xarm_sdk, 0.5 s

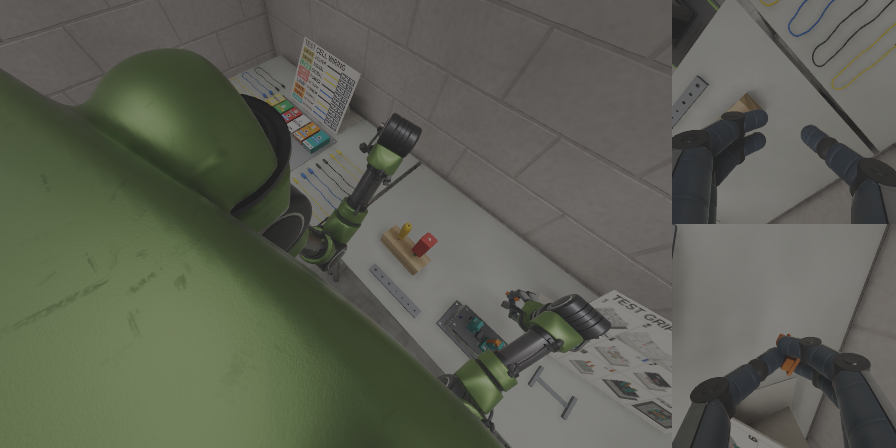R 566 -263 130, 55 21 -81, 72 37 59, 0, tips 0 -8 145, 12 3 145, -12 13 147. L 492 292 301, 0 0 -100, 77 64 0, 29, tips 0 24 145, 12 -22 146, -12 -23 147. Base. Camera 74 46 888, 29 33 -90, 75 -66 0
right.set_servo_cartesian([565.7, -263.2, 129.6, 144.0, 3.2, 114.9])
right.set_gripper_position(0)
right.move_thumb(0.0, -8.3, 145.1)
right.move_index(11.5, 3.1, 144.5)
right.move_middle(-11.5, 13.4, 146.9)
left.set_servo_cartesian([491.9, 292.3, 300.8, 180.0, 0.3, 130.0])
left.set_gripper_position(196)
left.move_thumb(0.0, 23.5, 145.3)
left.move_index(11.5, -22.3, 146.2)
left.move_middle(-11.5, -23.0, 146.8)
base.move(0.0, 0.0, 0.0)

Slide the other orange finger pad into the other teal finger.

right.set_servo_cartesian([534.4, -277.8, 147.5, 142.9, 3.4, 137.9])
right.move_thumb(0.0, -2.7, 142.9)
right.move_index(11.5, 2.4, 144.3)
right.move_middle(-11.5, 2.4, 142.9)
left.set_servo_cartesian([491.9, 292.4, 300.8, 179.9, 0.3, 130.0])
left.set_gripper_position(197)
left.move_thumb(0.0, 23.8, 145.4)
left.move_index(11.5, -22.6, 146.2)
left.move_middle(-11.5, -22.8, 146.1)
base.move(0.1, 0.0, 0.0)
